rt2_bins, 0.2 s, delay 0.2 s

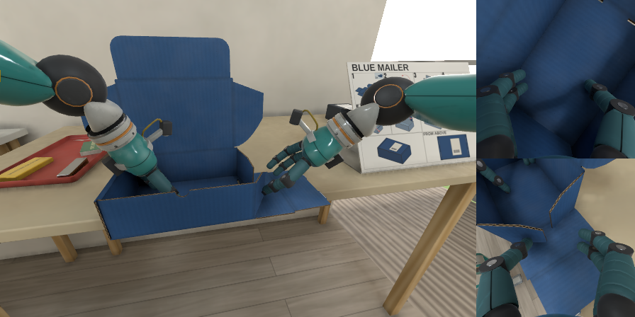R 536 -159 842, 35 61 -71, 88 -48 1, 71, tips 0 -45 145, 12 43 146, -12 42 146. L 551 62 822, 26 -32 -91, -84 -54 -5, 91, tips 0 54 145, 12 -54 147, -12 -53 147. Base. Head -11 26. Camera 195 -17 1061, 88 -17 -44, -19 -98 0

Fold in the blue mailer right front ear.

0 124 150 128 128 128 128 116 128 128 128 128 128 128 128 128 128 128 128 128 128 128 128 62 128 128 128 128 128 128 128 128 128 128 128 128 128 128
